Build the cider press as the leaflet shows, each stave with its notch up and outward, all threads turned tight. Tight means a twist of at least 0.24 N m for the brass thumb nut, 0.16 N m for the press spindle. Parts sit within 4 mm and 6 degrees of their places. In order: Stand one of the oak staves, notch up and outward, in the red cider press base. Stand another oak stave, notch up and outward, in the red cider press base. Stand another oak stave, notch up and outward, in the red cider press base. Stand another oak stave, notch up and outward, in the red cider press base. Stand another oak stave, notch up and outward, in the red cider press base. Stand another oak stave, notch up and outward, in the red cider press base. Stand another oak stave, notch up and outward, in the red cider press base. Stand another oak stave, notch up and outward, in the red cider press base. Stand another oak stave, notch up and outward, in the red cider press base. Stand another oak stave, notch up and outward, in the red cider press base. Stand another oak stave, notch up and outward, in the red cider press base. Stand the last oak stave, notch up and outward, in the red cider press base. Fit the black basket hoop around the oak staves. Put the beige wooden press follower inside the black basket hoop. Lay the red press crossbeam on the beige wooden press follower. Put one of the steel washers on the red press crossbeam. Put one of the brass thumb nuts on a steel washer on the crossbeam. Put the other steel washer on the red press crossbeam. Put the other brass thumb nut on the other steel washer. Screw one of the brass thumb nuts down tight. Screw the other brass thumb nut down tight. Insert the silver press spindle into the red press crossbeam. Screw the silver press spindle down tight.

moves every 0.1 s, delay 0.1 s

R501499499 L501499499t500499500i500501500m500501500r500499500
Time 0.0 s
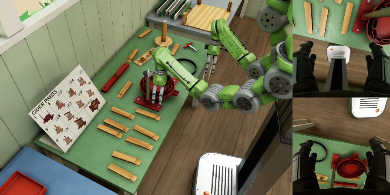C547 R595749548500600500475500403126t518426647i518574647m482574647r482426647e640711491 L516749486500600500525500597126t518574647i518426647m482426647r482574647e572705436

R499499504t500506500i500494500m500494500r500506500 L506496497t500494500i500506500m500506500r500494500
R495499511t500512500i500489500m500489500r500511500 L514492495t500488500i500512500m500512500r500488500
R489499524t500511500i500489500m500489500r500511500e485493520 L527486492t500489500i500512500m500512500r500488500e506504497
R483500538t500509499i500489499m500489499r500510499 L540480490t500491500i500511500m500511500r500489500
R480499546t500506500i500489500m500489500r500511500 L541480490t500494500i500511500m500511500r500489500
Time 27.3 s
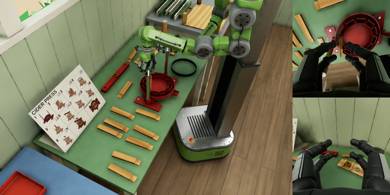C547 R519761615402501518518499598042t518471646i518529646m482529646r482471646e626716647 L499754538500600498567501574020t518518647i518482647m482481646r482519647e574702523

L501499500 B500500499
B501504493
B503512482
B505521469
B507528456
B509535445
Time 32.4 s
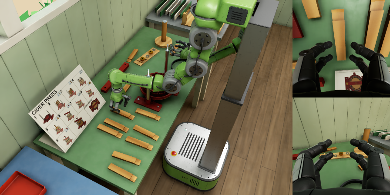C547 R546761610432501574573499568042t518471646i518529646m482529646r482471646e650716572 L457796501501600500449500414042t518529647i518471647m482470646r482530647e531726484

hold
hold
L500499500500500500500
hold
L500500500
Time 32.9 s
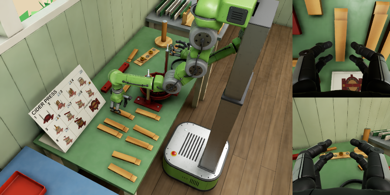C547 R546761610432501574573499568042t518471646i518529646m482529646r482471646e650716572 L457797501500600500453500412042t518529647i518471647m482470646r482530647e532726484

L501505500
L501510500
L501516500
L501519500t500497500i500503500m500502500r500497500
L501516501t500495500i500505500m500505500r500495500
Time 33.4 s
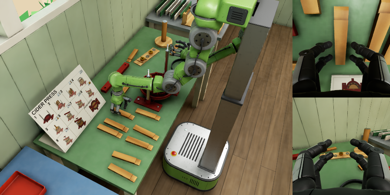C547 R546761610432501574573499568042t518471646i518529646m482529646r482471646e650716572 L457803501500600499453500412042t518529647i518471647m482470646r482529647e531727484

L501511500t500495500i500505500r500495500
L501506500t500495500i500505500m500505500r500495500
Lt500495500i500505500m500504500r500495500
Lm500504500
Lt500497499i500505498m500503499r500496498
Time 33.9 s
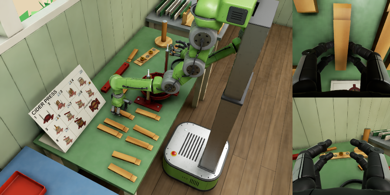C547 R546761610432501574573499568042t518471646i518529646m482529646r482471646e650716572 L457807501500600500453500412029t518522647i518477647m482476647r482523647e530727484

Lt500494498i500510497m500508498r500491497
L500500499t500491497i500515495m500513496r500487496
Li500514495m500512496r500488496
Lt500492497
Li500513496
L501499500
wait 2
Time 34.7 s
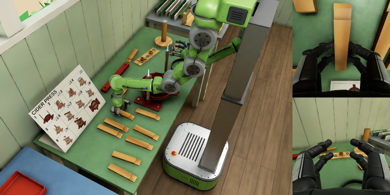C547 R546761610432501574573499568042t518471646i518529646m482529646r482471646e650716572 L457807501500600500453500412027t518522646i518478646m482478646r482521646e530727484

L501500501
hold
L501499501
hold
hold
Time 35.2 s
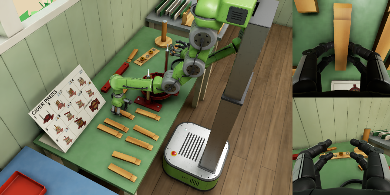C547 R546761610432501574573499568042t518471646i518529646m482529646r482471646e650716572 L458807502500600500453500412027t518522646i518478646m482478646r482521646e530727484

hold
L500490499
L501478500500503501500
L501462503497513502500
R501498499499500500500t500502500i500498500m500498500r500502500 L502449506493523504500
R500490499494500500500t500508500i500492500m500492500r500507500 L504443513490533506500
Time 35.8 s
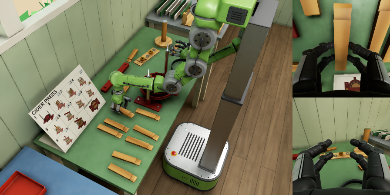C547 R546761610432501574574498568042t518471646i518529646m482529646r482471646e650716572 L457798502498600498446497416027t518522646i518478646m482478646r482521646e533727484

R497479498488501501500t500503500i500499500m500498500r500501500 L508446520487540508500
R493462495478503501500t500504499i500493499m500493499r500506499e515486509 L512453528484543509500
R490447493470505501500t500501500i500498500m500498500r500501500e516488503 L516462535482543509500
R488438492465507502500t500504500i500496500m500496500r500504500e508494490 L520469541479543510500e521494505
R486435490463510502500t500503501i500496501m500496501r500503501 L523473544477541512500
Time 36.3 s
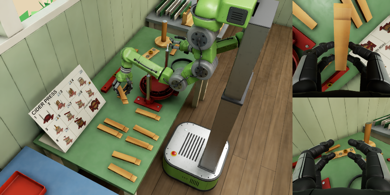C547 R543747608435523573576519562030t518477646i518523646m482523646r482477646e656710574 L461772514476595482408471474027t518522646i518478646m482478646r482521646e542725487

R479442486463512501500t500504501r500503501 L523475542478539516500
R472454481464513499500i500497500m500497500r500504500 L521476539480538518500
R461471474465516498500t500504499i500495498m500494498r500505499 L519479537482537521500
R452486469466518497500t500501500i500499500m500499500r500502500 L517483536485536525500
R447493465467521495500 L517490535487535527500
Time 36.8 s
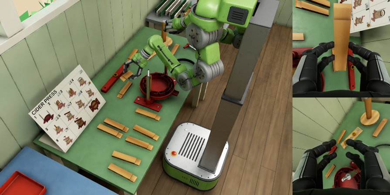C547 R531722600451567556586548517021t518482647i518518646m482518646r482481646e629717566 L472757536433572480431451554027t518522646i518478646m482478646r482521646e553724484

R446496464468523493500t500499500 L517496534489535529500
R448499464470524492500 L517503534489535529500
R451504467473524491500 L519508534489534528500
R455514471475525490500e439468503 L522513534488535528500
R461525476476526488500e449473505 L524516533486535529500
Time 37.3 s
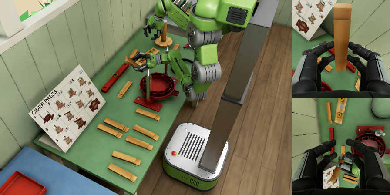C547 R503722581480595525585530456021t518482646i518519647m482518647r482482646e581704565 L480754556406527521506452587027t518522646i518478646m482478646r482521646e560728469

R473527483482521490500e462486506 L527517529484534527500e503506492
R485522489488514493500e476496505 L528516525484532525500e508502489
R494513495494508497500 L523513516486526518500e508501492
R501506499498503499500 L516510508490517512500
L509505503495509506500
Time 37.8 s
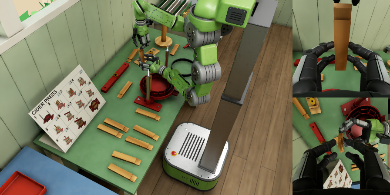C547 R490733572500600501568500427021t518482646i518519647m482518647r482482646e562695568 L493761572427500568568493573027t518522646i518478646m482478646r482521646e562730463

R502500500
hold
L499500500500500500500
hold
L501499499
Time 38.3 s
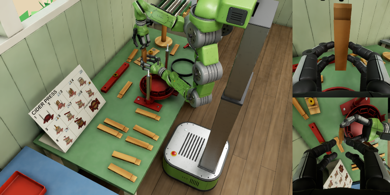C547 R490733572500600500568500426021t518482646i518519647m482518647r482482646e562696568 L495762573433500574574500567027t518522646i518478646m482478646r482521646e563730462

hold
R502500500
R503501501
hold
R501499500
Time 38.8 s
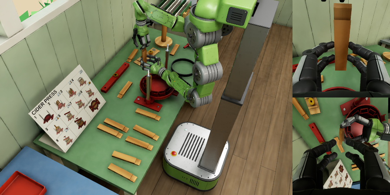C547 R490733572500600500568500426021t518482646i518519647m482518647r482482646e563696568 L495762573433500574574500567027t518522646i518478646m482478646r482521646e563730462

hold
hold
R501505500
R501510500
R501514500499500501500e503506501
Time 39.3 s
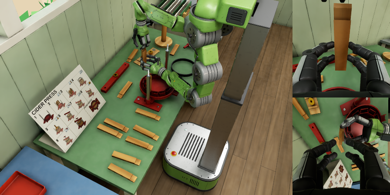C547 R490734572500600500568500426021t518482646i518519647m482518647r482482646e563697568 L495762573433500574574500567027t518522646i518478646m482478646r482521646e563730462

R501515501t500502500i500497500m500497500r500503500e506504501
R501511501t500505500i500495500m500495500r500505500e504503500
R501506500i500495500m500495500e501503500
Rt500505500i500494500m500494500r500505500e501502500
Rt500505500i500494500m500494500r500505500
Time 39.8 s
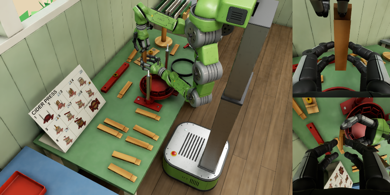C547 R490740572500600499568500426013t518486646i518515647m482514647r482485647e564699568 L495762573433500574574500567027t518522646i518478646m482478646r482521646e563730462

Rt500505500i500494500m500494500r500505500
Rt500505500i500494500m500494500r500505500
Rt500499500i500499499m500495500r500505500
Rr500505500 Lt500494498i500509497m500508498r500492498
Rt500505498i500493497m500496498r500503498 Lt500498499i500503499m500503499r500497499
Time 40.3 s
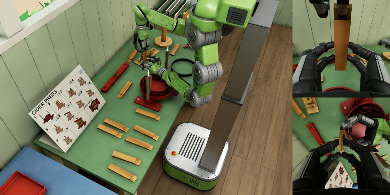C547 R490740572500600499568500426005t518489647i518511648m482507647r482492647e564699568 L495762573433500574574500567027t518522646i518478646m482478646r482521646e563730462

R501498500t500509497i500488496m500491495r500508496 L501498500t500501500i500499500m500499500r500501500
Rt500512495i500483493m500486492r500512493 Lt500501500i500499500m500499500r500501500
Lt500502500i500498500m500498500r500502500
Rm500488494 Lt500502500i500498500m500498500r500502500
Rt500510496 Lt500505500i500494500m500495500r500505500
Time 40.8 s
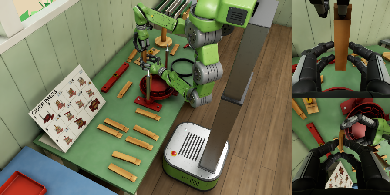C547 R490740572500600499568500426003t518490647i518509647m482505646r482493646e564699568 L495762573433500574574500567031t518524646i518476646m482476646r482524646e563730462

Lr500505500
Lt500504500
L502500499m500498500
L507500493r500501500
L512499486500499500500
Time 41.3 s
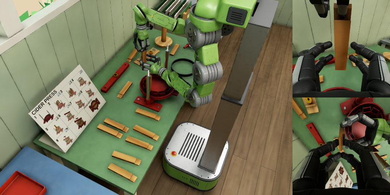C547 R490740572500600499568500426003t518490647i518509647m482504646r482493646e564699568 L495762573433500574574500567042t518529646i518471647m482471646r482529646e563730462

L513496479503495497500
L508492476506489493500
L490487481510480486500
L471484487513471480500
L462483487514465476500e492503530
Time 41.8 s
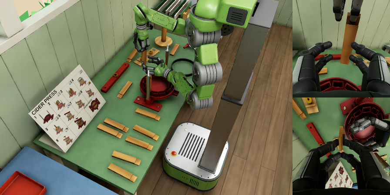C547 R490740572500600499568500426003t518490647i518509647m482504646r482493646e564699568 L497759563422502562561486578043t518530646i518471647m482471646r482529646e562727455

R501500501 L461484482514462474500e494503535
L463486473513462473500e495500536
L467489464511462473500e494497535
L471492454510461473500
L475496446508461473500
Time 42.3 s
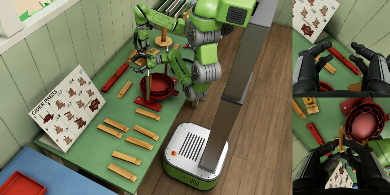C547 R490740572500600499568500426003t518490647i518509647m482504646r482493646e564699568 L477753549407536506488453587043t518530646i518470647m482471646r482529646e559727471

L480500442506462474500
R501499499500501500500 L483505440505462475500
R502501497500507500500 L487510438505462476500
R502502493500515500500 L490514437504461477500
R503505488500527500500 L496518438505460480500
